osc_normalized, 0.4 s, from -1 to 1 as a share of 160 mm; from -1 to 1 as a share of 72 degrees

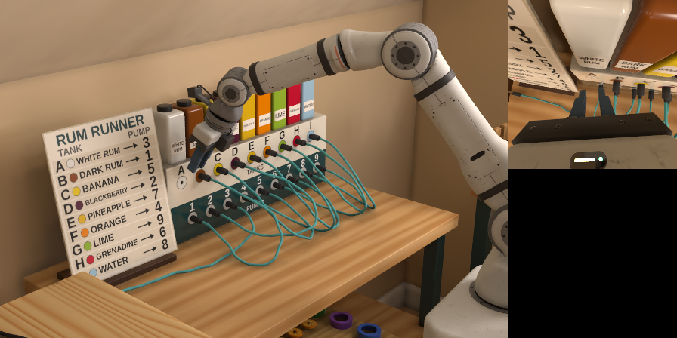R 741 174 209, 49 4 -87, 11 -99 2, 23. Base. Camera -349 1429 799, 56 -76 -34, -80 -59 -1

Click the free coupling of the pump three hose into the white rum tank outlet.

[-0.007, 0.701, -0.214, -0.024, -0.008, 0.341, 0.59, 0.000, 0.000, 0.000]
